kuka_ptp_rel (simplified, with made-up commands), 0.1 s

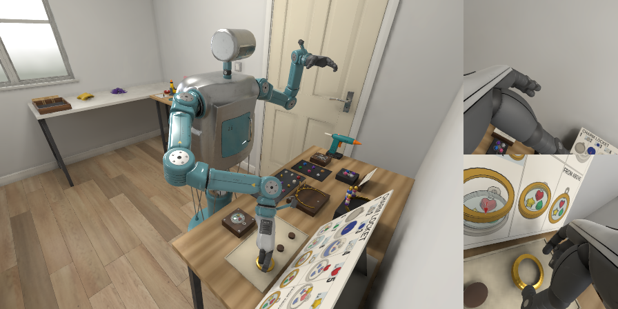R joints 73 44 -82 88 36 -90 107, 570 -342 28, 0 0 -100, 50 -86 0, 38, tips 15 10 114, 15 83 115, 6 44 74. L joints 18 61 62 132 99 -83 90, 354 347 497, 45 -86 -24, -89 -46 -2, 96, tips 15 12 123, 21 -106 124, 4 -106 125. Torso joints 280. Base. Camera 783 -726 636, -59 64 -49, 73 68 0

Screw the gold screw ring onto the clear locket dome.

R: PTP_REL {A1 -0.31, A2 -0.25, A3 -0.07, A4 -0.48, A5 -0.25, A6 0.40, A7 0.09}
R: GRIP(37.8)
